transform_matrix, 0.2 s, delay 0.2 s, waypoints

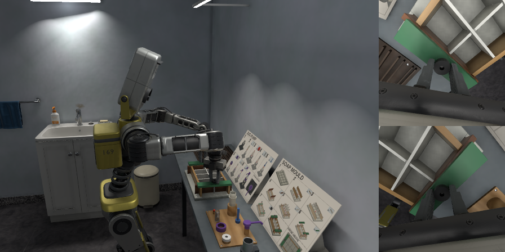R 462 -5 897, 0 0 -100, 70 -71 0, 30. L 499 271 897, 0 0 -100, -92 -38 0, 30. Base. Camera -83 -1272 1620, 29 91 -29, 95 -30 0
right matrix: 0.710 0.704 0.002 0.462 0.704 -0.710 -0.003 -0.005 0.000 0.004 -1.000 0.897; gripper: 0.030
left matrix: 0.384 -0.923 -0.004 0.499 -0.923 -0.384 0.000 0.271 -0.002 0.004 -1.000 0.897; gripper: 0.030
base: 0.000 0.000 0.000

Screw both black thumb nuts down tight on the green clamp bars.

right matrix: 0.992 -0.125 0.007 0.462 -0.125 -0.992 0.000 -0.005 0.007 -0.001 -1.000 0.896; gripper: 0.000
left matrix: -0.453 -0.892 0.000 0.500 -0.892 0.453 -0.001 0.271 0.001 0.000 -1.000 0.898; gripper: 0.000
